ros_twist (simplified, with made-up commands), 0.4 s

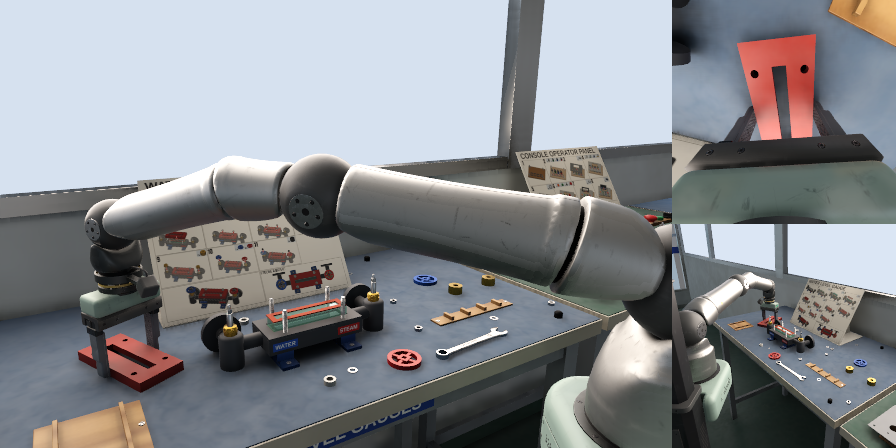R 745 -194 864, 0 0 -100, 47 88 0, 78. Camera 321 473 1262, 12 -96 -24, -99 -12 0

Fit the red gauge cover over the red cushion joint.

twist: {linear: {x: -0.006, y: -0.001, z: 0.137}, angular: {x: 0.00, y: 0.00, z: 0.03}}
gripper: {position: 0.068}
